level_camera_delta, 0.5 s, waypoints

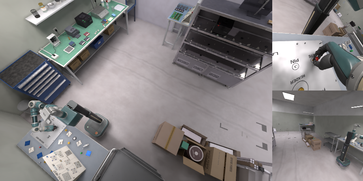R -1157 1687 181, 0 100 0, 97 0 25, 10, tips 15 33 124, 24 57 125, 6 59 125, -10 43 56, -22 42 51. Base. Camera 2585, 1 91 42, 100 -1 0

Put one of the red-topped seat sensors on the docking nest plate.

R500509501501500498490t501511497i499494498m500494498r500500500l501500501 B500500500
